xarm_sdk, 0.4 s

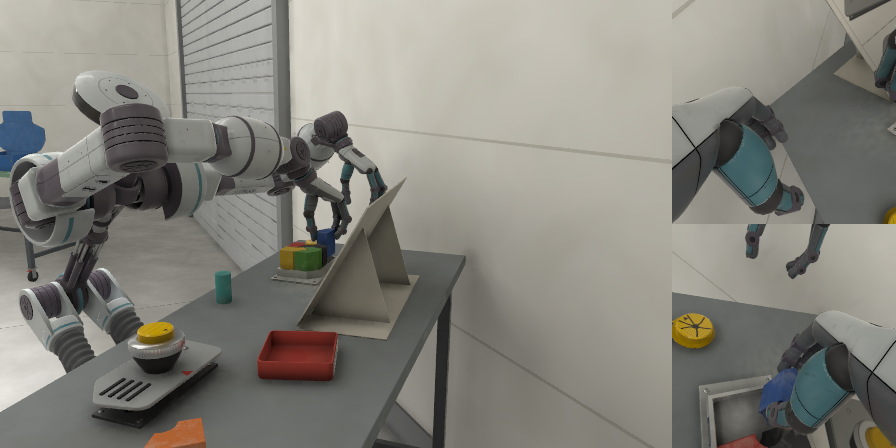R 607 300 98, 1 0 -100, 41 91 0, 41, tips 22 25 153, 30 87 155, 5 85 154. L 580 523 153, 0 0 -100, -100 -10 0, 67, tips 21 -14 153, 30 -102 155, 6 -101 154. Base. Camera 1497 -943 474, -55 80 -22, 82 57 0
right.set_servo_cartesian([606.5, 299.7, 98.2, 179.9, 0.4, 155.7])
right.set_gripper_position(290)
right.move_thumb(22.4, 24.7, 152.9)
right.move_index(29.7, 86.7, 154.5)
right.move_middle(5.4, 84.8, 154.1)
left.set_servo_cartesian([580.3, 522.9, 152.5, -179.8, 0.3, -84.5])
left.set_gripper_position(476)
left.move_thumb(21.3, -14.4, 153.1)
left.move_index(29.7, -101.5, 154.8)
left.move_middle(6.0, -101.3, 154.2)
base.move(0.0, 0.0, 0.0)

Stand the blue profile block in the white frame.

right.set_servo_cartesian([607.7, 295.6, 85.5, 180.0, 0.4, 155.7])
right.set_gripper_position(185)
right.move_thumb(24.0, 40.5, 150.8)
right.move_index(28.9, 75.6, 152.5)
right.move_middle(5.6, 80.8, 153.1)
left.set_servo_cartesian([580.5, 523.2, 152.7, -179.9, 0.3, -84.6])
left.set_gripper_position(480)
left.move_thumb(21.3, -13.9, 153.1)
left.move_index(29.7, -102.2, 154.8)
left.move_middle(6.0, -100.7, 154.1)
base.move(0.0, -0.1, 0.0)
